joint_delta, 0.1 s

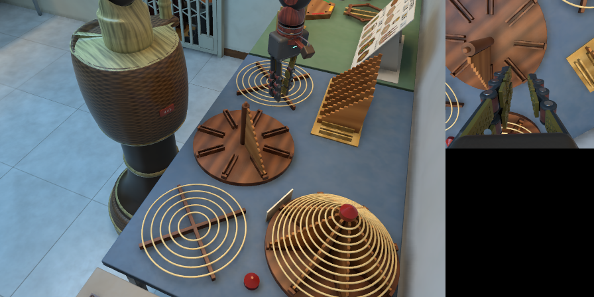R joints -22 13 27 100 -1 39 -144, 521 194 230, 0 -1 -100, 23 97 -1, 24. Torso joints 289. Base. Camera 987 -455 825, -50 46 -73, 67 74 0

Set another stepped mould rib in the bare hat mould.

R448528491464510516500500
